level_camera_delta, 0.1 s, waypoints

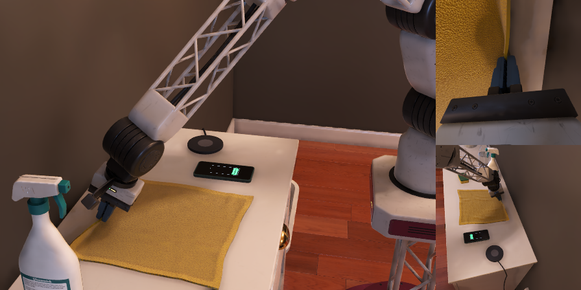R -242 694 999, -40 91 11, -88 -41 23, 3. Camera 729, 0 47 88, 100 0 0

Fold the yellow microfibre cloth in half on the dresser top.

R541499488502500510497
